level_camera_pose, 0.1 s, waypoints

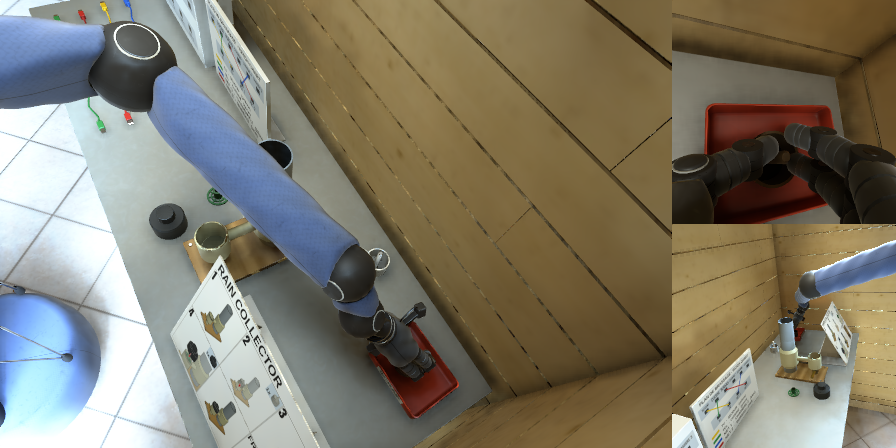R 278 885 194, 59 81 -6, 37 -34 -87, 6, tips 0 -17 177, 15 9 177, -15 14 178. Base. Camera 971, 10 87 49, 99 -12 0
R569721299559581494537466413006t500500500i500500500m500500500 B500500500

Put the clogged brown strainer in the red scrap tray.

R569715301559581494537467414021t500494500i500511501m500508500
